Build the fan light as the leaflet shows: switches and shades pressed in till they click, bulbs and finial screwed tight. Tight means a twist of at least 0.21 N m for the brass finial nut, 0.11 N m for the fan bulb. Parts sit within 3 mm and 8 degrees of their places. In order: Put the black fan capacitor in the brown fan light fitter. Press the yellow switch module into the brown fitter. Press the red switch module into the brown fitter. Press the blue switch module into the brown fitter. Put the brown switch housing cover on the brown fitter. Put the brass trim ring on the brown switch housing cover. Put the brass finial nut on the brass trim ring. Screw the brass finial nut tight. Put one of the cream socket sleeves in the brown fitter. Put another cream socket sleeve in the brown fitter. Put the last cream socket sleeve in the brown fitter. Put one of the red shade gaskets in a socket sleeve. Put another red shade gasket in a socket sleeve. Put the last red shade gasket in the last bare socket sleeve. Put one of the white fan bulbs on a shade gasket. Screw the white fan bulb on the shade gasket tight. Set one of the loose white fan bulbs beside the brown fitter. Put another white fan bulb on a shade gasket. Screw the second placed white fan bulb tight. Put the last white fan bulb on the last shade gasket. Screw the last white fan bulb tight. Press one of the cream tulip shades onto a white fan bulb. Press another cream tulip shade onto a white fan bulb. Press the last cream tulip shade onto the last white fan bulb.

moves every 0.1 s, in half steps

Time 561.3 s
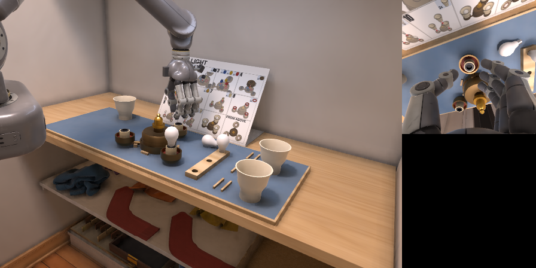C522 R482573500500600500559500419047t500464676i530534678m500534678r470534678e414452452

R500500500502396501500
R498500499502396501500
R499498497500396500500
R500498500500396500500e528490482
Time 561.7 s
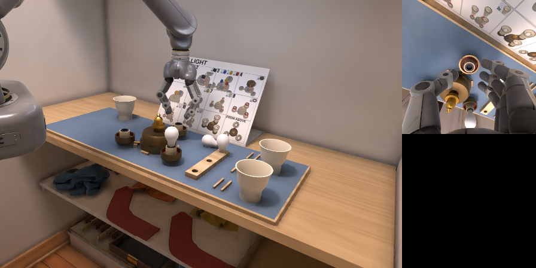C522 R482573500500600500600500499047t500464676i530534678m500534678r470534678e421447446

R500500500500396500500
R501500498500396500500
R501500498500396500500
R501500498500396500500
